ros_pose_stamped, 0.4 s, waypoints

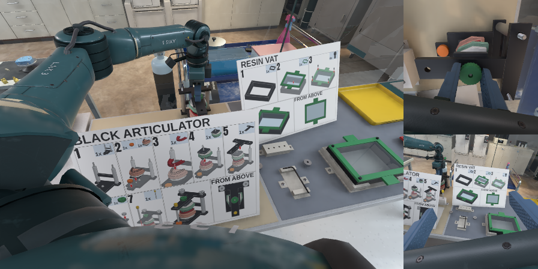R 288 -280 1264, 67 72 -18, 73 -59 35, 110. L 575 372 987, 0 -1 -100, 86 52 0, 30. Base. Head 33 47. Camera 95 43 1409, 57 37 -74, 55 -84 0
right_pose: {position: {x: 0.2879, y: -0.2797, z: 1.2643}, orientation: {x: -0.635, y: -0.431, z: -0.624, w: 0.145}}
right_gripper: {position: 0.1100}
left_pose: {position: {x: 0.5750, y: 0.3719, z: 0.9870}, orientation: {x: 0.491, y: 0.871, z: -0.001, w: 0.003}}
left_gripper: {position: 0.0304}
base: {forward: 0.0000, left: 0.0000, turn_left: 0.000}
head: {pan: 0.578, tilt: 0.828}

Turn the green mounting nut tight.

right_pose: {position: {x: 0.2884, y: -0.2795, z: 1.2652}, orientation: {x: -0.635, y: -0.431, z: -0.624, w: 0.146}}
left_pose: {position: {x: 0.5746, y: 0.3716, z: 0.9831}, orientation: {x: 0.806, y: 0.592, z: -0.002, w: 0.003}}
left_gripper: {position: 0.0260}
base: {forward: 0.0001, left: 0.0003, turn_left: -0.001}
head: {pan: 0.576, tilt: 0.827}
